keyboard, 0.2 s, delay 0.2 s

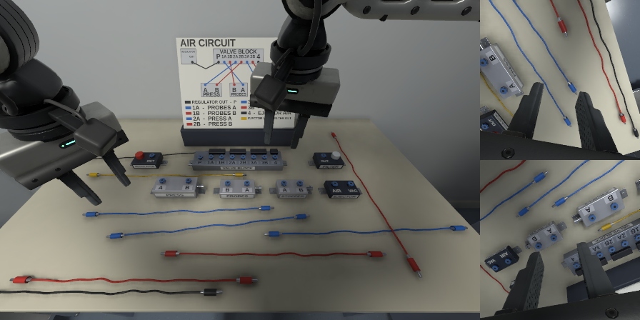R 76 203 258, 3 100 9, -96 0 29, 37. L -213 233 171, -2 100 1, -63 0 -78, 36. Base. Head 0 45. Camera 475, 0 71 71, 100 0 0

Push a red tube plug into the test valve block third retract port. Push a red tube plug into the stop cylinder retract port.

R> d36 f31 s16 i3 e13 l2 x13 L> d12 f26 w1 i2 q6 j4 x12
